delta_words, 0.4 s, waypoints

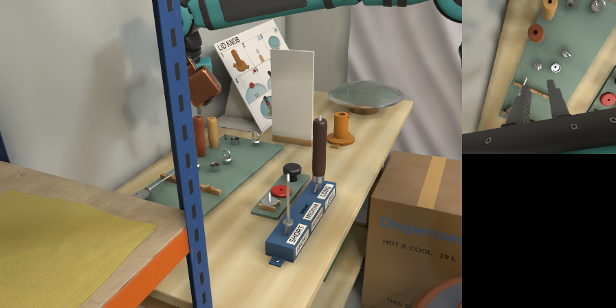R -119 367 1012, -2 99 11, 100 1 8, 26. Camera 545, -3 44 90, 100 6 0

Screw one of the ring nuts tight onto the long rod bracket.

R left 6 down 140 away 9 tipnear 7 cw 8 tipright 1
